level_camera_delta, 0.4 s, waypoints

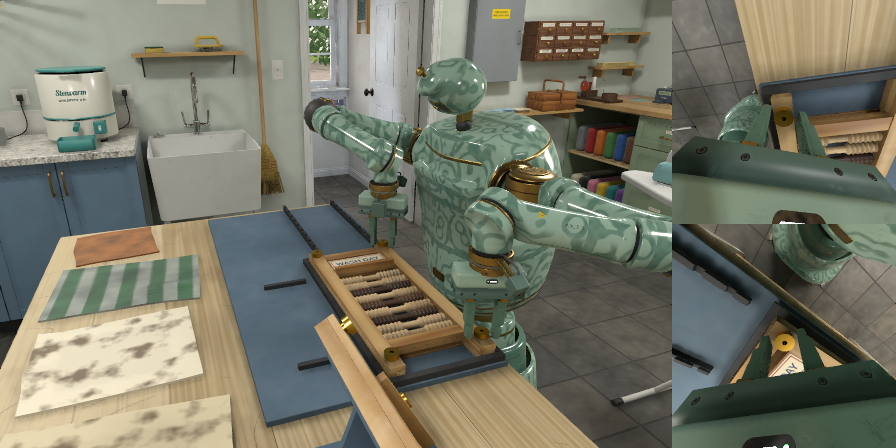R 109 484 1113, 0 100 0, 93 0 -38, 36. L 244 482 720, 0 100 0, -100 0 3, 36. Base. Camera 1420, 0 37 93, 100 1 0

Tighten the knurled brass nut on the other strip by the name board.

R500500499500471500464 L500500500500471500464 B500500500
